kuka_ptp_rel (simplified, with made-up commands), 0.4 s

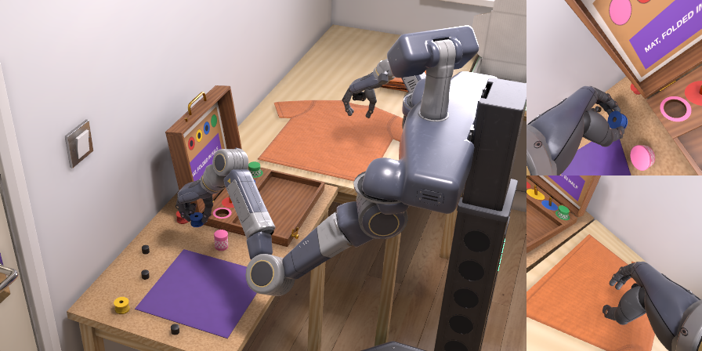R joints 96 54 -41 106 68 -104 -15, 337 -487 914, 0 0 -100, 100 0 0, 40, tips 15 19 124, 24 74 125, 6 75 125, -10 40 66, -22 39 60. L joints 21 56 -51 87 24 -90 36, 596 117 845, 0 0 -100, -100 0 0, 25, tips 15 -26 124, 24 -66 126, 6 -67 125, -10 -41 64, -21 -39 57. Torso joints 455. Base. Camera -210 1527 2030, 33 -77 -55, -92 -40 0

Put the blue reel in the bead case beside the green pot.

R: GRIP(40.4)
L: PTP_REL {A1 -12.47, A2 3.35, A3 -1.81, A4 -1.36, A5 -2.70, A6 -4.99, A7 11.53}
L: GRIP(10.4)
L: SET_thumb({thumb_x 0.4, thumb_y -2.0, thumb_z -0.9})
L: SET_index({index_x -0.5, index_y 3.4, index_z -1.4})
L: SET_middle({middle_x 0.0, middle_y 2.4, middle_z -0.4})
L: SET_ring({ring_x 0.1, ring_y 0.0, ring_z -4.0})
L: SET_little({little_x 0.7, little_y -0.4, little_z -2.7})
